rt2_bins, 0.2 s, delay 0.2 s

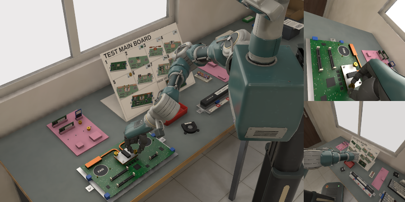R 405 -84 853, 2 2 -100, 100 -1 2, 3, tips 15 34 124, 16 59 125, 7 45 62, -10 42 56, -22 42 51. Base. Camera 312 808 1802, 3 -78 -63, -100 -3 0

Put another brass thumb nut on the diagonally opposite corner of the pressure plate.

0 128 130 129 129 128 74 255 128 128 128 128 128 128 128 128 128 128 128 128 128 128 128 128 128 128
